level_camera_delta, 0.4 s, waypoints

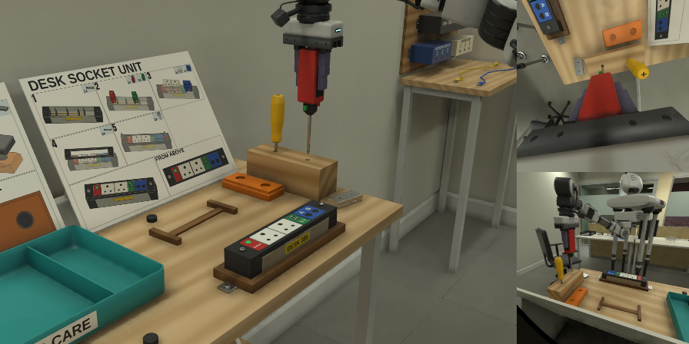R 108 245 1168, 1 100 2, -78 0 63, 42. Base. Camera 1281, 0 35 94, 100 -1 0

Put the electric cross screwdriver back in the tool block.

R500526499500500501491 B500500500
